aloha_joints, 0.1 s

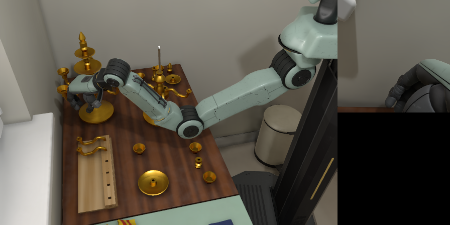R joints -14 57 87 -31 -102 15, 809 81 224, 14 -17 -97, 92 -35 20, 23, tips 20 35 148, 31 77 150, 9 77 149, -13 48 80. Torso joints 430. Base. Camera 459 948 1009, 4 -74 -68, -100 -5 0
[-0.247, 0.989, 1.518, -0.535, -1.772, 0.270, 0.20, 0.020, 0.035, 0.148, 0.031, 0.077, 0.150, 0.009, 0.077, 0.149, -0.013, 0.048, 0.080, 0.430, 0.000, 0.000, 0.000]

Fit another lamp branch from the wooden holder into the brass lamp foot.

[-0.284, 0.960, 1.436, -0.658, -1.762, 0.426, 0.20, 0.020, 0.035, 0.148, 0.031, 0.077, 0.149, 0.009, 0.077, 0.149, -0.013, 0.048, 0.080, 0.430, 0.000, 0.000, 0.000]
